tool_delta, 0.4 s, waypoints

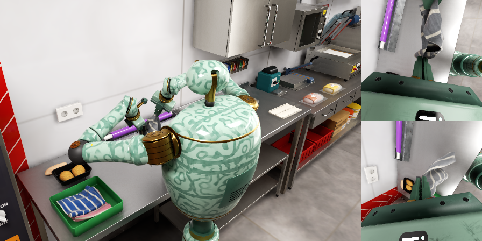R -101 706 1353, -34 87 36, 85 45 -28, 4. L -184 749 1282, 14 84 53, 64 33 -69, 2. Base. Camera 1105, 1 48 88, 100 -3 0

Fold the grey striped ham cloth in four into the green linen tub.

R510487489513505522501 L510479471516475507499 B500500500
